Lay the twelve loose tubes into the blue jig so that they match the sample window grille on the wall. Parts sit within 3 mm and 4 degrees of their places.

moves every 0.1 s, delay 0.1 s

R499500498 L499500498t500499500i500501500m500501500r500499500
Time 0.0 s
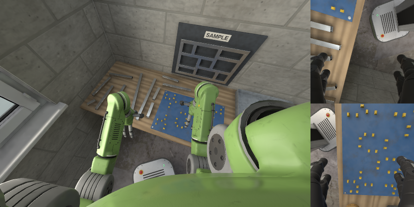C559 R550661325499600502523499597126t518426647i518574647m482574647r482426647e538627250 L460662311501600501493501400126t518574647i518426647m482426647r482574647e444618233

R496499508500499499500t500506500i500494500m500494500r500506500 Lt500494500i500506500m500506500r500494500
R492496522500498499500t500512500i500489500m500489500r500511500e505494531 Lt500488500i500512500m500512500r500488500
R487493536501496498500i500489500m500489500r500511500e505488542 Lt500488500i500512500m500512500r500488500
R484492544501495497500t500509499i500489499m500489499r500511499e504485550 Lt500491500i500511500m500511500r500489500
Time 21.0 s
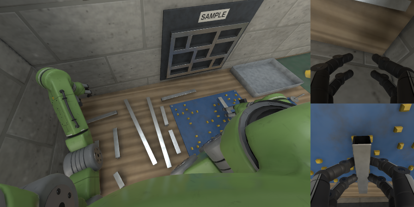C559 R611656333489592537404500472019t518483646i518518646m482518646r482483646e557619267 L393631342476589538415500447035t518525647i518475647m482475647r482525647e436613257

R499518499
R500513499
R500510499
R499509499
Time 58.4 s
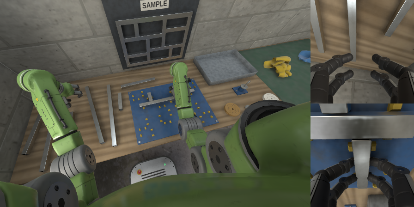C560 R551666372537592511471500596019t518483646i518518646m482517646r482482645e540627287 L383631337476589538415500447035t518525646i518475646m482475646r482525646e436605247

R501503498t500499500i500499500m500499500r500501500e497494515 L475510485500504499500e481515516
Ri500501500m500501500r500499500 L464514480499506499500
Rt500498500i500501500m500501500r500499500 L459515477499507499500
R500500497t500498500i500502500m500502500r500499500 L457517476499508500500
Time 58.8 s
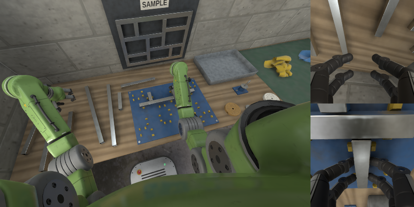C560 R551665373537592511471500596022t518481646i518519646m482519646r482480646e540626287 L372634331480590539412500453035t518525646i518475646m482475646r482525646e432608248

R500495497t500498500i500503500m500502500r500498500 L456516476499508500500
R501481498t500495500i500505500m500506500r500495500 L456516476498507500500
R501469498i500505500m500505500 L457516476498507500500
R501468497500496500500 L457516476499507500500
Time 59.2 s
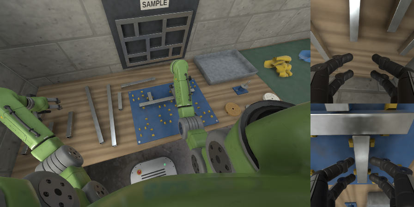C560 R551660372537592511471500596030t518477646i518523646m482522646r482477646e540624287 L353641322485591539407500464035t518525646i518475646m482475646r482525646e422608247

R501473497500492500500 L457516475499507500500
R501479498500487499500 L457516475499507500500
R501484498500483499500 L458515477499507500500
R500486498500481499500 L459515477499507501500
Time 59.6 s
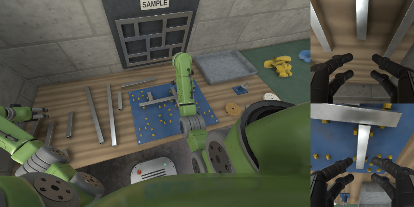C560 R551649373535592517457500591035t518475646i518526646m482525646r482475646e541620287 L335647312491592539403501475035t518525646i518475646m482475646r482525646e410607247

R500485499501481499500 L461515478499507501500
R501486499501481499500 L467513481498506501500
R501486499501481499500 L475510485499504501500
R501486499501482499500 L488505491499502501500
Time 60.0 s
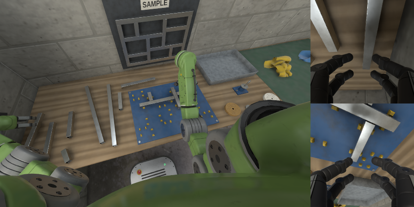C560 R551643373530591527434500575035t518475646i518526646m482525646r482475646e542620284 L319653304495592538401501485035t518525646i518475646m482475646r482525646e396603246

R500486500501482499500
R500487501501481499500
R500487502501481499500
R499487503501481500500
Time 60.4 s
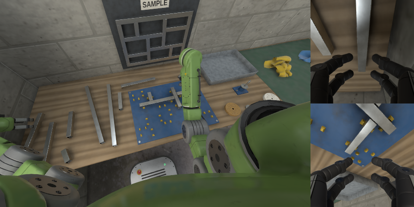C560 R550636374523590536416500554035t518475646i518526646m482525646r482475646e543619282 L316654303494592538401500486035t518525646i518475646m482475646r482525646e393601246

R497487504501481500500
R496489505501481500500
R496491506501481500500e501491516 Le493496511
R495494508501481500500
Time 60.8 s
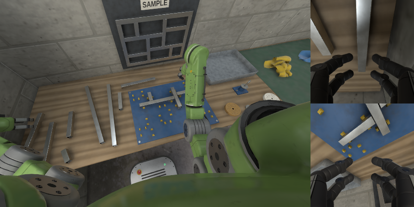C560 R548631377512590542404500528035t518475646i518526646m482525646r482475646e544618283 L316654303494592538401500486035t518525646i518475646m482475646r482525646e393602246

R495497508501482500500
R495501507501485500500
R496502505501488500500
R499502502501493500500
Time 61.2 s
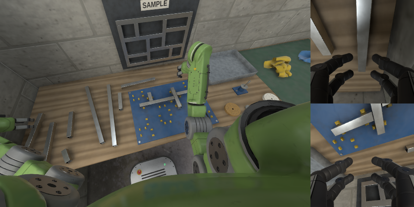C560 R544630381502589545400500504035t518475646i518526646m482525646r482475646e545617284 L316655303494593538401500486035t518525646i518475646m482475646r482525646e393602246

hold
hold
hold
hold
hold
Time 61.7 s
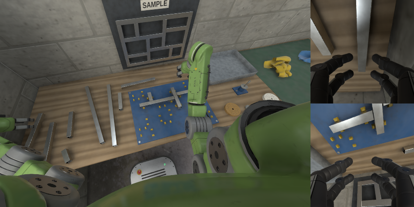C560 R544630382500589545400500500035t518475646i518526646m482525646r482475646e546617285 L316655303494593538401500485035t518525646i518475646m482475646r482525646e393602246

R502502498
hold
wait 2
L502514498
R502501498 L502527498
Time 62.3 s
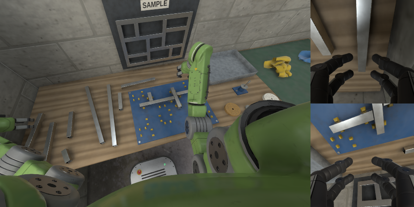C560 R544631382500589545400500500035t518475646i518526646m482525646r482475646e546617285 L316655303494593538401500486035t518525646i518475646m482475646r482525646e393602246

L503529498
L502521498
L503514498
L503509498t500498500i500502500m500502500r500498500
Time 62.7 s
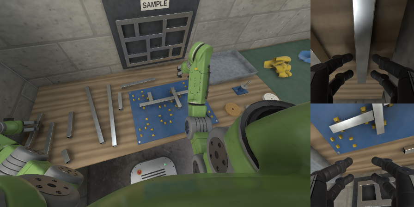C560 R544631382500589545400500500035t518475646i518526646m482525646r482475646e546617285 L316665302495593537401500486035t518525646i518475646m482475646r482525646e393606246

L503506498t500493500i500504500m500504500r500496500
L503503498t500496500
L503502498t500496500i500504500m500504500r500496500
Lt500496500i500504500m500504500r500496500
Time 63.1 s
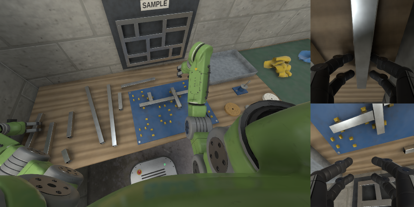C560 R544631382500589545400500500035t518475646i518526646m482525646r482475646e546617285 L316668303494592538401500486028t518521646i518476646m482478646r482522646e393607246

R501501498 Lm500504500r500496500
Lt500502500i500504500m500504500r500496500
Li500504500m500499500
Lr500501500
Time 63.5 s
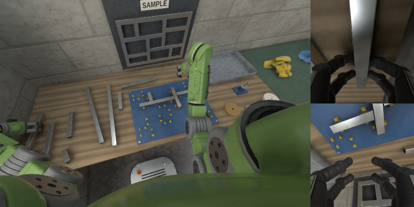C560 R544631382500589545400500500035t518475646i518526646m482525646r482475646e545617285 L316668303494593538401500486024t518518646i518478646m482480647r482519646e393607246

Li500504500
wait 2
Lt500493498i500510497m500511496r500489496
Lt500484494i500523491m500524490r500475490
Lt500476489i500533482m500534482r500465481
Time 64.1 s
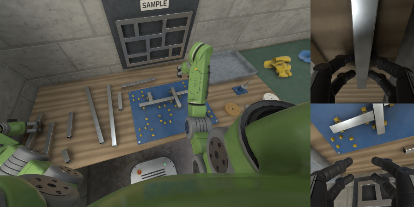C560 R544631382500589545400500500035t518475646i518526646m482525646r482475646e545617285 L316668303495593538401500485024t518521646i518481646m482480646r482519646e392607246

L502500498t500479490i500532483r500466482
R501494497 L502496498i500531484
R501488497 L502488498t500482492i500528486m500530486r500470485
R502490497 L502474498t500487495i500521491m500522491r500477490
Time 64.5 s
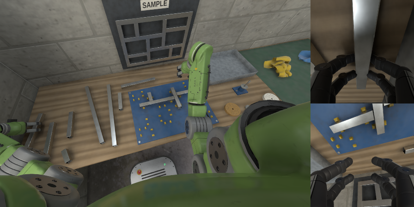C560 R544630382500589545400500500035t518475646i518526646m482525646r482475646e546616285 L316668302495593537401500486019t518517645i518483645m482482645r482517645e393607246

L504464498t500485494i500525489m500526489r500473488
L517467500500502500500t500486494i500523490m500524489r500475488
L532478503500506499500t500483493i500526488m500528487r500472486
L545488507500511499500t500480492i500529486m500530485r500468484
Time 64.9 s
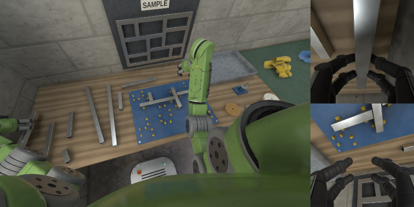C560 R545627382500589545400500500035t518475646i518526646m482525646r482475646e546615286 L318656303494592538401499486019t518518645i518483645m482482645r482517646e395604246

L552491512500515500500t500479490i500531484m500532483r500467482
L555495514500518499500
L556496515500519499500
L556497516500520499500
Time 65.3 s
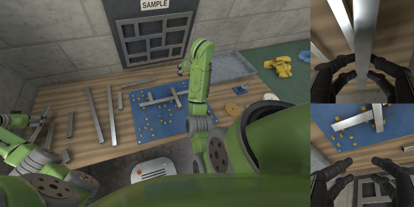C560 R544627382500589545400500500035t518475646i518526646m482525646r482475646e546615286 L338652308501592538400499506019t518517645i518483645m482483645r482517646e406608245

L556498516500520499500
L556499516500520499500
L556499515500520499500
L556500515500520499500
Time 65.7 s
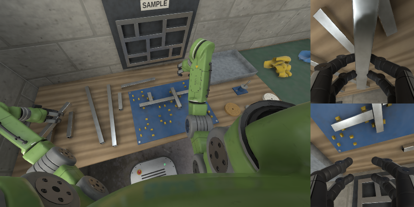C560 R544627382500589545400500500035t518475646i518526646m482525646r482475646e546615286 L360651316512593536406499533019t518517645i518483645m482482645r482517645e417610246

L556500514500520499500
L556501513499520499500
L557501512500520499500
L557501510500520499500
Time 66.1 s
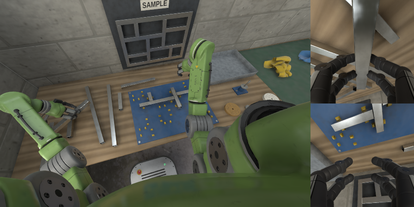C560 R544627382500589545400500500035t518475646i518526646m482525646r482475646e546615286 L383650322522593531419500558019t518517645i518483645m482482645r482517645e425610247

L557501509500520500500
L557501507500519500500
L558502505500518499500
L558502501500518499500
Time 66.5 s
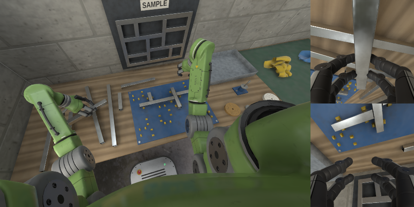C560 R544627382500589545400500500035t518475646i518526646m482525646r482475646e546615285 L406650327529593524438499578019t518517645i518483645m482482645r482517645e433611247

L558502498500517499500
L557503494500516499500
L557503491500515500500
L556503485500513500500
